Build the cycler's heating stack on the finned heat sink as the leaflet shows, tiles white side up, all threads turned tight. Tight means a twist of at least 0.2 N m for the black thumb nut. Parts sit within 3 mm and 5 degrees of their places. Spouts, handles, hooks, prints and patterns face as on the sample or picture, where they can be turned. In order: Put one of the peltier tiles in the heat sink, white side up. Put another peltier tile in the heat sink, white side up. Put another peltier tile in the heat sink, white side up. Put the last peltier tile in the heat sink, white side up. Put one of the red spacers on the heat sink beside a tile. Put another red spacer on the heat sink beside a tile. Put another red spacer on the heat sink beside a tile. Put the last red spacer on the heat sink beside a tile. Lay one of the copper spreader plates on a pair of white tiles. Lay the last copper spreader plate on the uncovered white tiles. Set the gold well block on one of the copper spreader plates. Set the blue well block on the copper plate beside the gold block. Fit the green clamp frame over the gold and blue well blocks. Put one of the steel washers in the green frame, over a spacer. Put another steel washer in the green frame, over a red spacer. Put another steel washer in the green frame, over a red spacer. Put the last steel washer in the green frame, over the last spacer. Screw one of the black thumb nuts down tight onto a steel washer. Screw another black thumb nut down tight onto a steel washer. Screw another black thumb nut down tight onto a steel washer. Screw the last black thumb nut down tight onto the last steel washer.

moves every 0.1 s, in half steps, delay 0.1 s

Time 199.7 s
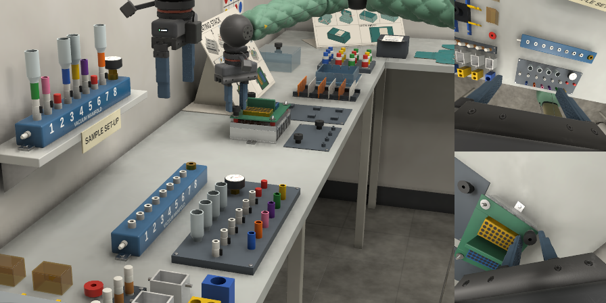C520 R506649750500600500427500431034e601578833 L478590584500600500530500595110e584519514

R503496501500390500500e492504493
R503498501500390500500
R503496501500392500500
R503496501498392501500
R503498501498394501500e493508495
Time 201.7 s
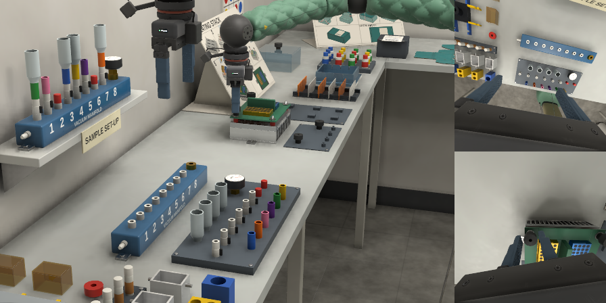C520 R506649750500600500484500599034e601580833 L478590584500600500530500595110e584519514

R503496501500482500500
R503496501500564500500
R503498501500598500500
R503498501500604500500e488502491
R503498501500606500500
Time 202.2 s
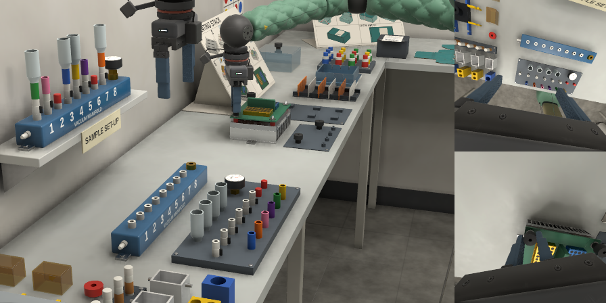C520 R506649750500600500508500600024e601580833 L478590584500600500530500595110e584519514

R503498501500606500500
R503498501500606500500e492504493
R503498501500608500500
R503498501500606500500
R503498501500604500500e492500493
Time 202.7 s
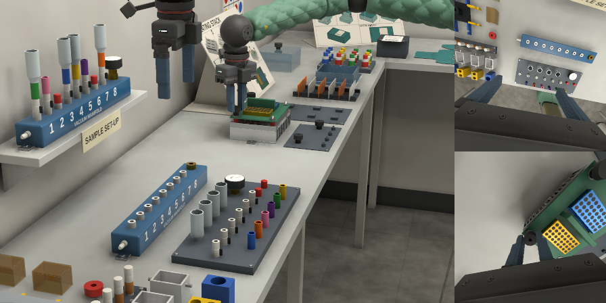C520 R506649750500600500588500547024e601580834 L478590584500600500530500595110e584519514

R503498501500606500500
R503498501500604500500
R503498501500606500500
R503498501500606500500e488504491
R503498501500604500500
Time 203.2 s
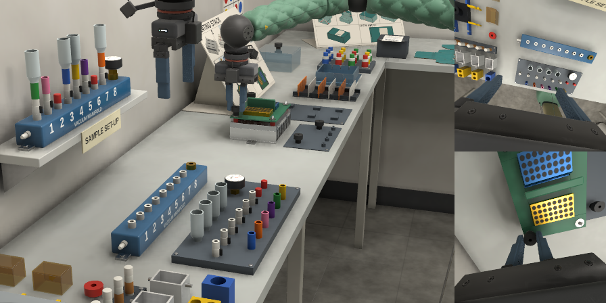C520 R506649750500600500587500451024e601579833 L478590584500600500530500595110e584519514

R503498501500606500500
R503498501500608500500e487500489
R503498501500608500500
R503498501500606500500
R503498501500602500490
